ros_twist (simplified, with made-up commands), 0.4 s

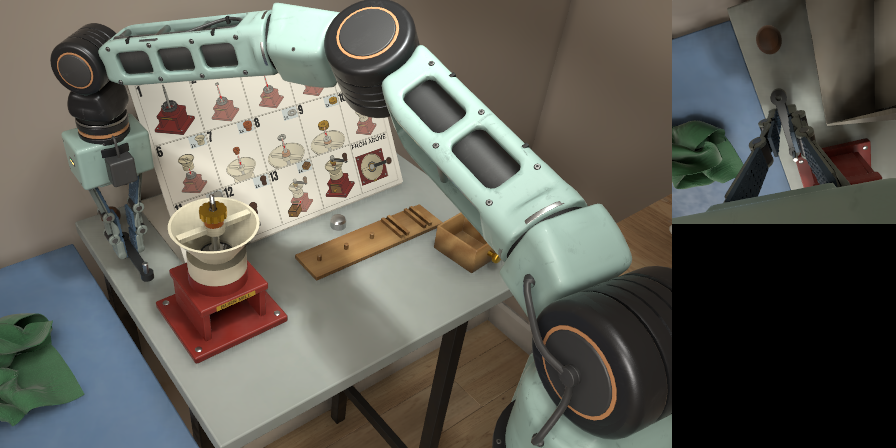R 672 -113 50, -1 -1 -100, -44 -90 1, 13. Base. Camera 82 413 679, 34 -71 -62, -88 -47 5

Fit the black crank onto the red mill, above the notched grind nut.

twist: {linear: {x: -0.032, y: 0.011, z: 0.191}, angular: {x: -0.03, y: 0.05, z: 1.37}}
gripper: {position: 0.007}
cmd_vel: {linear: {x: 0.000, y: 0.000}, angular: {z: 0.000}}
